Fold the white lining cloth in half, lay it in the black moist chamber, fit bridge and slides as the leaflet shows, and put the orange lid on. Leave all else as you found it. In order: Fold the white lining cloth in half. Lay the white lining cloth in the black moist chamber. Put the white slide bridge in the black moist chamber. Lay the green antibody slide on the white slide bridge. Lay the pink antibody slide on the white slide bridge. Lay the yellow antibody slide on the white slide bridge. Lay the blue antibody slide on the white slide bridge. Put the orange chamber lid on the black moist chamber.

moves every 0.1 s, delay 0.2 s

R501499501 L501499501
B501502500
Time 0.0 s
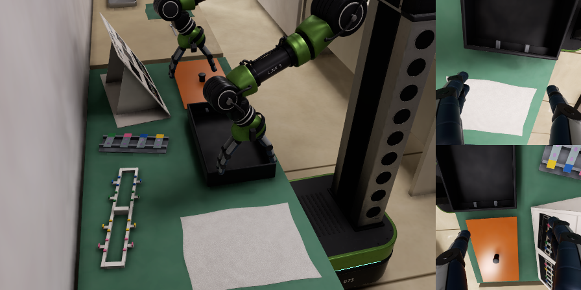C536 R479670586500600500403500476126t500425646i512574647m488574647e537585614 L520686481500600500597500524126t500575645i512426647m488426647e573591509

B505509500
B510518500
B516527500
B520535500
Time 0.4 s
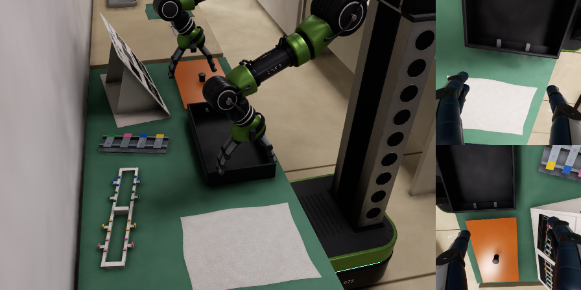C536 R478670584500600500403500476126t500425646i512574647m488574647e536584612 L519685479500600500597500524126t500575645i512426647m488426647e573591508

B524543500
B528550499
B531555499
B533558499
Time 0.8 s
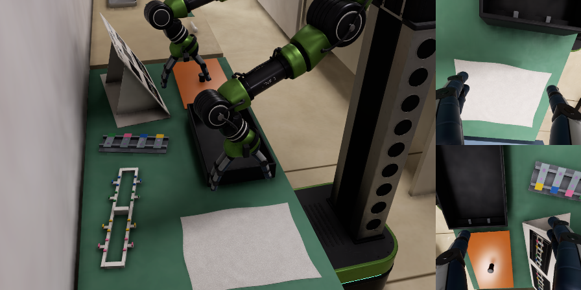C536 R473670566500600500403500476126t500425646i512574647m488574647e531584596 L514686462500600500597500524126t500575645i512426647m488426647e568591492

B534560500
B534561500
B534561500
B533560499
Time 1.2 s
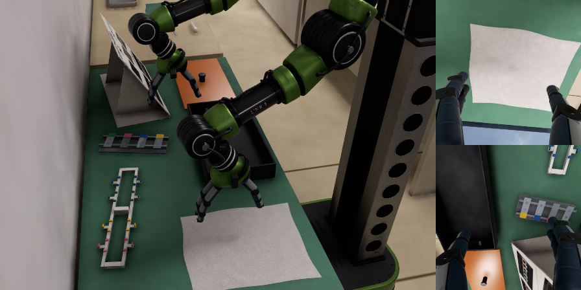C536 R465670539500600500403500476126t500425646i512574647m488574647e524584570 L506686434500600500597500524126t500575645i512426647m488426647e561591466

B532557500
B529552500
B526545500
B522539499
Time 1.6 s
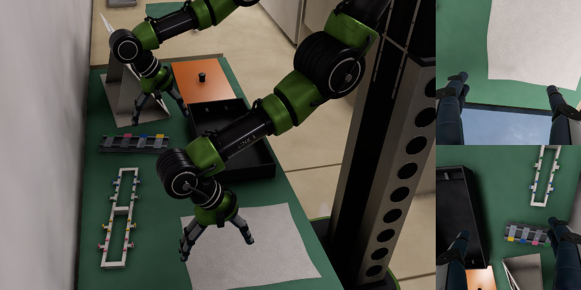C536 R458670512500600500403500476126t500425646i512574647m488574647e517584543 L499686407500600500597500524126t500575645i512426647m488426647e553591438

B518531500
B513523500
B508513500
hold
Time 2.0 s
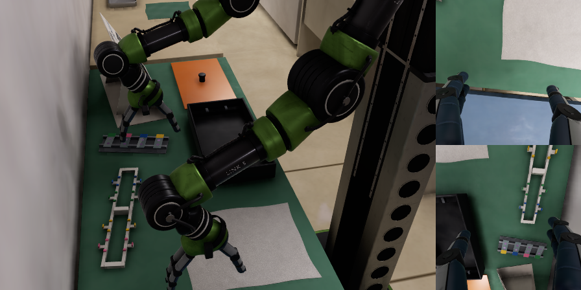C536 R453670495500600500403500476126t500425646i512574647m488574647e512585524 L494686390500600500597500524126t500575645i512426647m488426647e548591420

hold
hold
hold
hold
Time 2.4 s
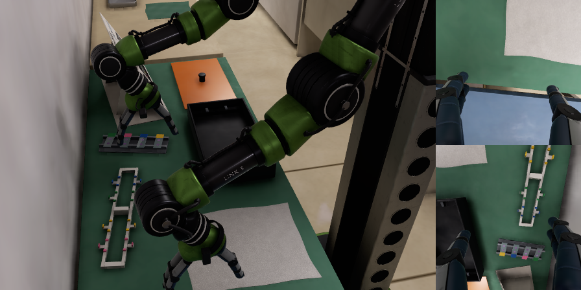C536 R452670493500600500403500476126t500425646i512574647m488574647e511585521 L493686388500600500597500524126t500575645i512426647m488426647e547591416

hold
hold
hold
hold
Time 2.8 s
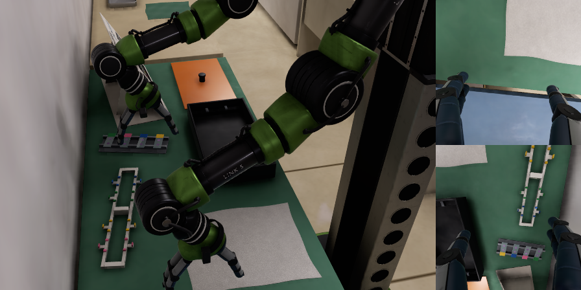C536 R452670493500600500403500476126t500425646i512574647m488574647e510584520 L493686388500600500597500524126t500575645i512426647m488426647e546591416

R502499502
hold
hold
hold
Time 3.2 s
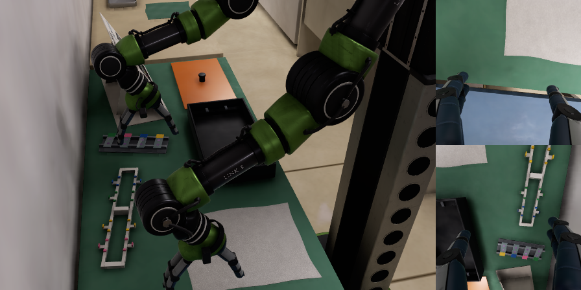C536 R452670493500600500403500476126t500425646i512574647m488574647e511584520 L493686388500600500597500524126t500575645i512426647m488426647e547591416

R501500500 L501500500
R501505501e497504499 L501505501e498505499
R502514501e498513499 L501514501e498514499
R502524501e497521499 L501524501e496521499
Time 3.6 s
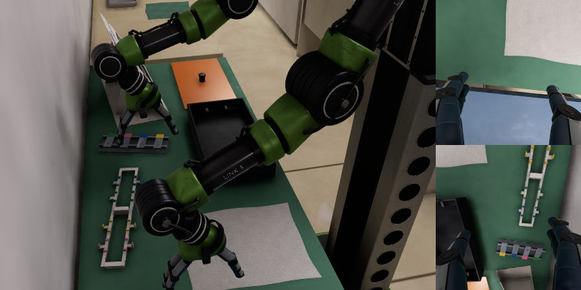C536 R452671493500600500403500476126t500425646i512574647m488574647e510584520 L493686388500600500597500524126t500575645i512426647m488426647e546591416

R501530501e495523498 L501530501e494524498
R500532501e494523498 L501532500e494524497
R500530501e495524498 L501530500e495525498
R501525501e499527500 L501525501e499527500
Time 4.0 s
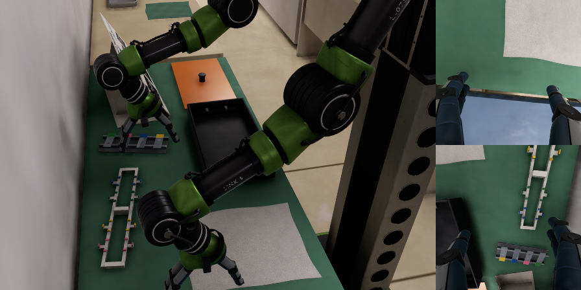C536 R453678493500600500403500476126t500425646i512574647m488574647e510590520 L493694388500600500597500524126t500575645i512426647m488426647e546597416

R501516500e501525500 L501516501e502525501
hold
R502502501
hold
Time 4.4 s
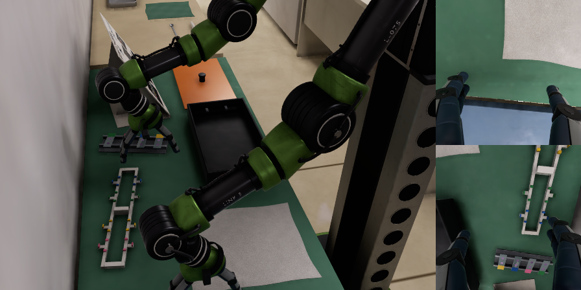C536 R452687493500600500403500476126t500425646i512574647m488574647e510599520 L493702388500600500597500524126t500575645i512426647m488426647e546606416

hold
hold
R501500500500500501500t500501500i500499500m500499500 L502499501t500499500i500501500m500501500
R503502498498501505500t500509500i500491500m500491500 L506501506499501501500t500491500i500509500m500509500
R505506496497501509500t500512500i500488500m500488500 L512503512499501502500t500488500i500512500m500512500
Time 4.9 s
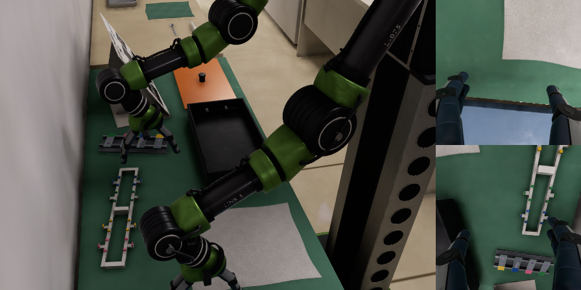C536 R453687493500600500403500476126t500425646i512574647m488574647e510601520 L493703388500600500597500524126t500575645i512426647m488426647e547608416

R509512490498501504500t500511499i500489499m500489499 L516504516499502503500t500489500i500511500m500511500
R514518483501500497500t500510499i500490499m500490499 L519504518499502504500t500489500i500511500m500511500
R524522475502501493500t500511500i500489500m500489500 L519503517499502504500t500489500i500511500m500511500
R535523468t500512500i500488500m500488500 L519502517499502504500t500489500i500511500m500511500
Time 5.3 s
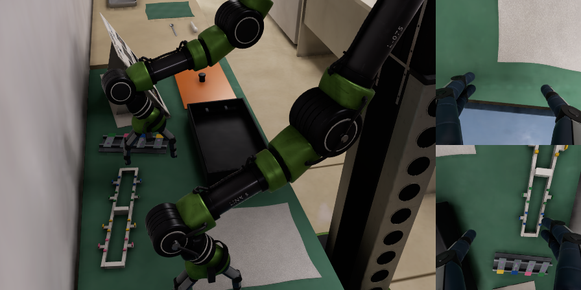C536 R453688492495600498403494477111t500435646i512563647m488563647e515604522 L495703390499600499597501523111t500565646i512436647m488436647e551610419

R546518467501502498500t500512500i500488500m500488500 L519500516499502504500t500489500i500511500m500511500
R554511467500502500500t500505500i500496500m500496500 L520498517499503503500t500500499i500500499m500500499
R559504470t500517499i500487500m500487500 L521496516498502503500t500491500i500507500m500507500
R560501471499502500500t500504500i500497500m500497500 L521495516498502503500t500497500i500503500m500503500
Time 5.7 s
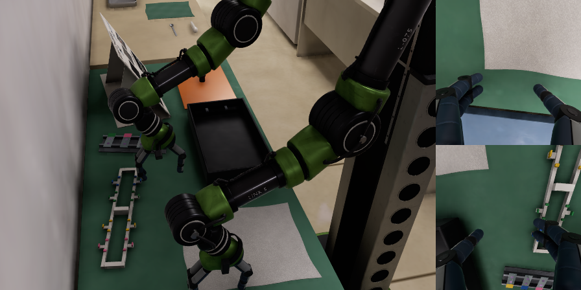C536 R463696482500600500402500478080t500451645i512548647m488548647e514602516 L501704396494600498598506520082t500550646i512451647m488451647e562615424

R559500472499502500500t500515498i500487499m500487499 L521495516499502503500t500495500i500505500m500505500
R558500472499502499500t500495500i500502500m500502500 L520494515499502503500t500488499i500509500m500509500
R558500471500502499500 L519493514499502503500t500499500i500502500m500502500
R558500472500502499500 L520492513499502503500
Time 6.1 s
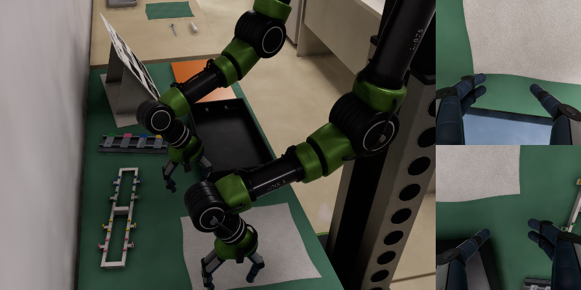C536 R482697472499600500402499481061t500462645i512539646m488539646e529610517 L508703401491599496598510518073t500545646i512455647m488455647e573618429

R555500474499502500500i500503500m500503500 L520491513499502503500
R550500477499502500500 L521491513499502503500
R540500481 L519491512499502503500
R530499485 L517491511
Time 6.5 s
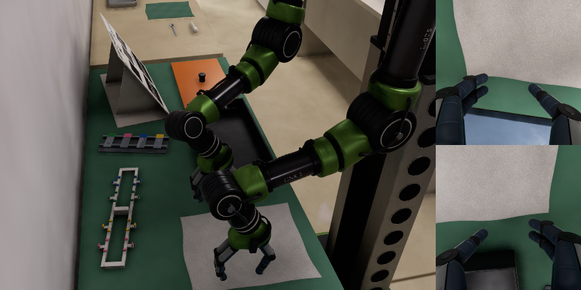C536 R501697463500600501401500483069t500456645i512542647m488542647e540614519 L514701406487599496598513515068t500543646i512458647m488458647e583619433

R519500492 L511493508500501502500
L507495505
hold
R501499500
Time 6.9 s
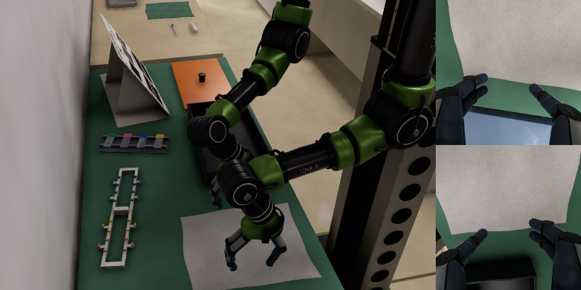C536 R512698457500600500401500484070t500456645i512543647m488543647e545615520 L520698409484599495598516513069t500544646i512458647m488458647e591619436

R501499500500501500500
hold
hold
R500500501
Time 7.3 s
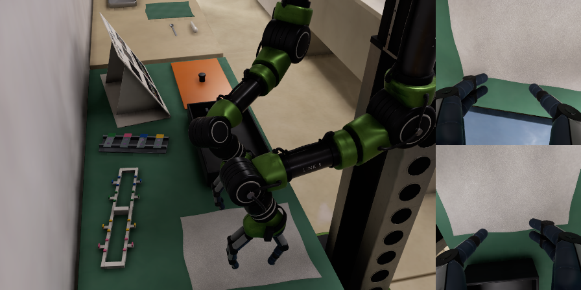C536 R513698457500600500401500484070t500456645i512543647m488543647e545615520 L520697410484599495598517513069t500544646i512458647m488458647e592619436

hold
hold
L501499501
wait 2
R502508501500499500500 L503506504501499496500
R502517502500497500500 L504514506502497492500
R503526503 L504522508504496488500
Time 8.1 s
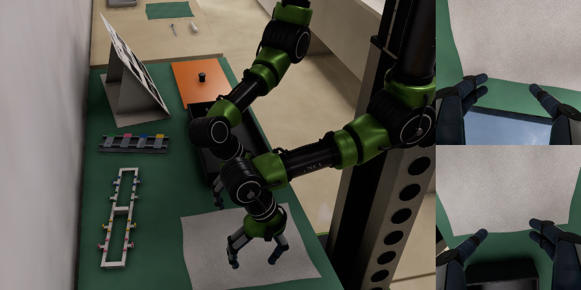C536 R513698457500600500401500485070t500456645i512543647m488543647e545615520 L520697410484599495598517513069t500544646i512458647m488458647e592619436

R502528502499497500500 L503526508504495487500
R502527502 L503527507503496490500
R501522501 L503525505502498494500
R501514501 L503517503
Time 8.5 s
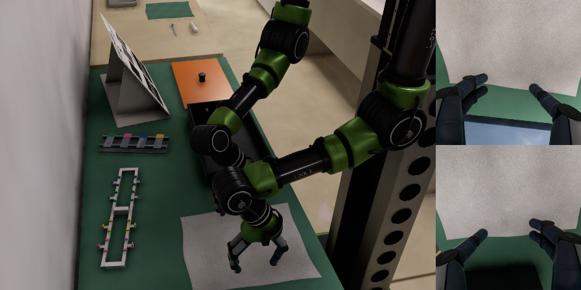C536 R513703457500600500402500482070t500456645i512543647m488543647e543614517 L522702411493600498598508517069t500544646i512458647m488458647e585619434

hold
hold
R501499501
hold
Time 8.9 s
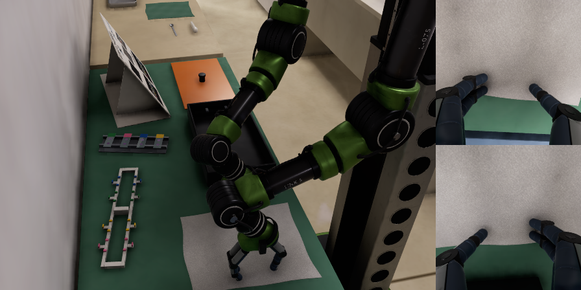C536 R513711458500600500402500481070t500456645i512543647m488543647e542613515 L522710413500600500598500519069t500544646i512458647m488458647e581619432

hold
R501500501 L500500500
R501502501 L501502501
R501503501 L501503501
R500503501 L501503501
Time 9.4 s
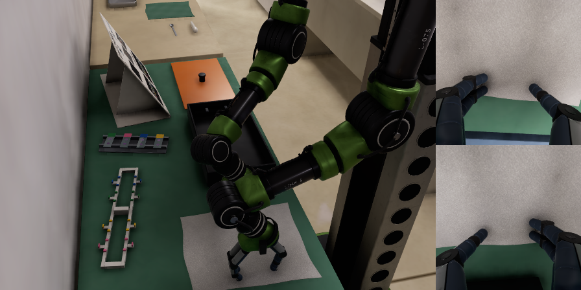C536 R514711458500600500402500481070t500456645i512543647m488543647e542613515 L522710413500600500598500519069t500544646i512458647m488458647e580619432

R500504501 L500503501
Li500499500
R501503501 Lm500499500
hold
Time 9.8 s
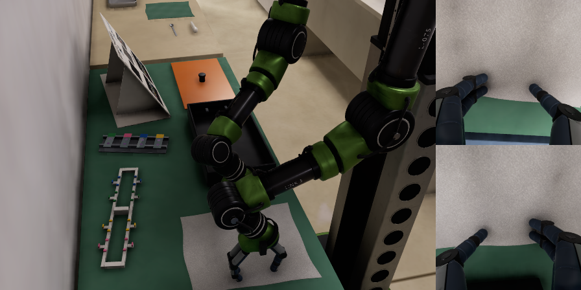C536 R514711458500600500402500481069t500456645i512542646m488542646e541613515 L522711413500600500598500519069t500544646i512458647m488458646e580619432

Ri500501500
Rm500502501 Li500498500
Rt500500501i500502501
Lt500499500
Rt500505500i500496500m500496500 Lt500496500i500504501m500504501
Ri500495500m500495500 Lt500495500i500505500m500505500
L501502501
R501502501t500499500i500495500m500495500 Lt500495500i500505500m500505500
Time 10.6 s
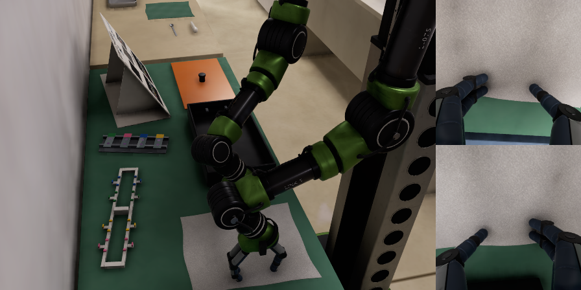C536 R514711458500600500402499481069t500456646i512542647m488542647e541613515 L522711413500600500598501519068t500544646i512459647m488458646e580619432

Rt500499500i500495500m500495500 Lt500499500i500505500
Ri500495500m500495500 Li500505500
Rt500507500 Li500505500m500505500
Rt500522497i500485498m500485498
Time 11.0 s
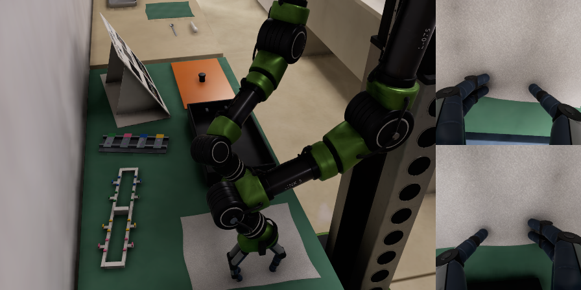C536 R513711458499600500402499481067t500456645i512540647m488540646e541613515 L522711413500600500598501519066t500544645i512461647m488460646e580619432

Rt500535491i500474495m500474495 Lt500499500i500505500m500505500
Rt500536487i500470492m500470492 Lm500501500
Rt500527488i500474492m500473492 Li500505500
Rt500517494i500481495m500480495
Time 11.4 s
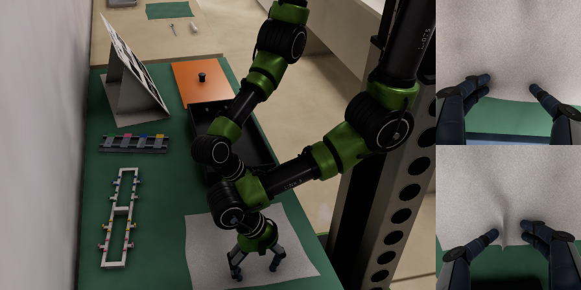C536 R514712458500600500402500481023t500483640i512522644m488523644e541613515 L522711413499600500598501519066t500544645i512462647m488460646e580619432

Rt500509499i500487498m500487498 Lt500493500m500505500
Rt500480512i500509507m500509507 Lt500478497i500516498m500516498
Ri500507507m500507507 Lt500465491i500526494m500527495
Ri500504505m500504505 Lt500464487i500530491m500530492
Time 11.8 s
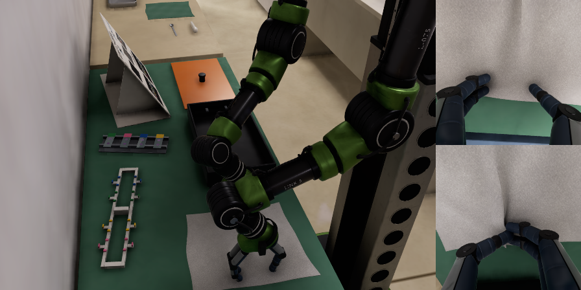C536 R514712458500600500402500481000t500499635i512504641m488505641e541613515 L522711413499600500598501519063t500542645i512463647m488461646e580619432

Ri500499502m500499502 Lt500473488i500527491m500526492
R501500501i500497501m500497501 Lt500483494i500520495m500519495
Ri500496501m500496501 Lt500490498i500514497m500514497
Ri500495500m500496500 L501499500t500489496i500514496m500513496
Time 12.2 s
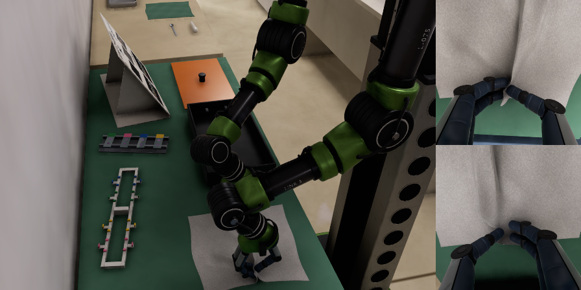C536 R513711458500600500402500481008t500484644i512509646m488508646e541613515 L522712413500600500598500519000t500505635i512493639m488491640e580619432

R502501501i500494499m500495500 Lt500486494i500515494m500515495
Ri500493499m500495500 Lt500485493i500516493m500516494
Rt500506498i500494497m500494497 Lt500484492i500517492m500516493
Rt500519492i500486492m500485491 Lt500483491m500517492
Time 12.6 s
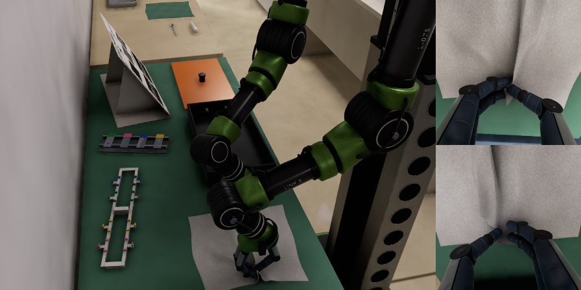C536 R513711457500600499402500481006t500482644i512505647m488504647e541613515 L522711413500600500598500519000t500505638i512495642m488493642e580619432

Rt500529485i500479487m500478486 Li500518491
Rt500524486i500481488m500481488
Ri500482489
Ri500482489 Lm500518492
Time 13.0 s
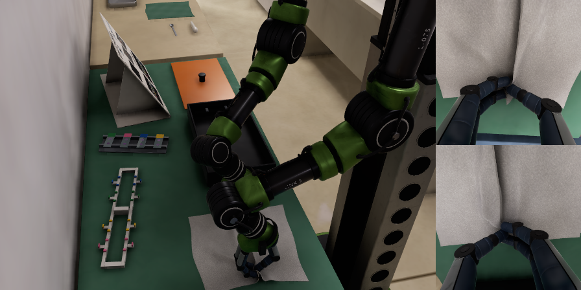C536 R513711458500600500402500481000t500493640i512496643m488496642e541613514 L522711413500600500598500519000t500505639i512495643m488494643e580619432

Rt500519489 Lt500482491
Lt500482490
Rm500484490 Li500519490m500518491
R501498500t500512494i500491494m500491495 Lt500481489
R501496500t500493502i500514502m500513502
R501495500t500475505i500530504m500531504
R500494501t500470506i500534504m500536504
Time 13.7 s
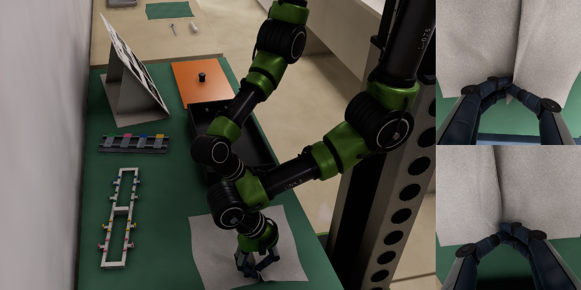C536 R513711458500600500402500481000t500494640i512494642m488495642e541613515 L522711413500600500598500519000t500505639i512495644m488494643e580619432

R500494501t500474504i500529503m500529503
R500494501t500487501i500517500
R501494501t500497500
R501493500
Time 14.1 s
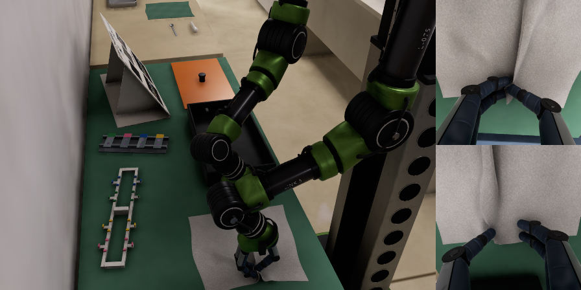C536 R513709458500600500402500481044t500467646i512527647m488528647e542613516 L522711413500600500598500519000t500505639i512495644m488494643e580619432

R501494500i500501500
R501494500
R501495500
R501495501
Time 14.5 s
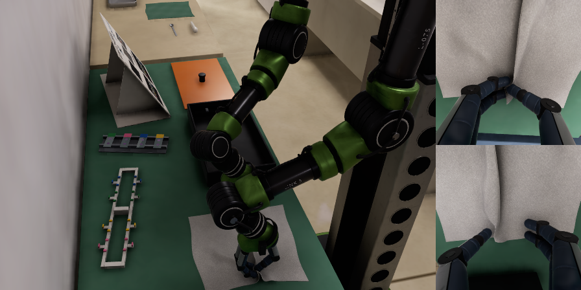C536 R513707458500600500402500481054t500463646i512535646m488535647e543614517 L522711413500600500598500519000t500505639i512495644m488494643e580619432

R501496501
R500496501
R500497500
hold
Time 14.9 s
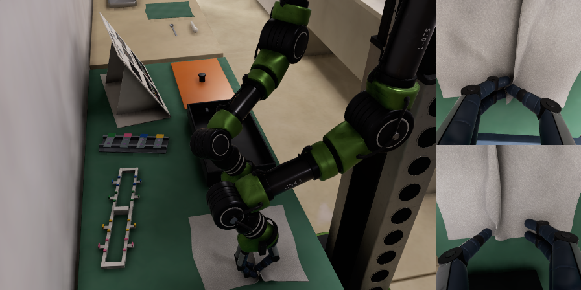C536 R513706458500600500402500481054t500463646i512535646m488535647e543614517 L522711413500600500598500519000t500505639i512495644m488494643e580619432

hold
hold
hold
R501499501
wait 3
R504505501500500502500t500505500i500496500m500496500
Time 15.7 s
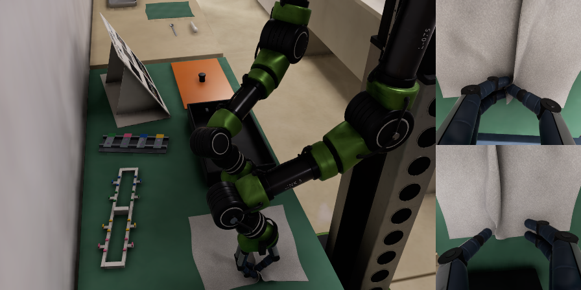C536 R513705458500600500402500481054t500463646i512535646m488535647e543614518 L522711413500600500598500519000t500505639i512495644m488494643e580619432

R506511502500500504500t500508498i500494499m500493498
R507515502t500503500i500497500m500496500
R504515502t500508498i500494499m500493499
R502510501t500499501i500500501m500501501
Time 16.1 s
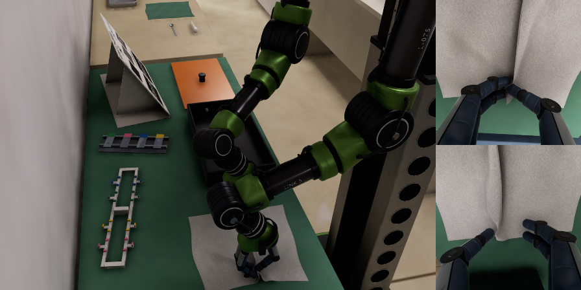C536 R514707458498600500402498481045t500469645i512531646m488530646e544614518 L522711413500600500598500519000t500505639i512495644m488494643e580619432

Rm500502500
hold
hold
hold
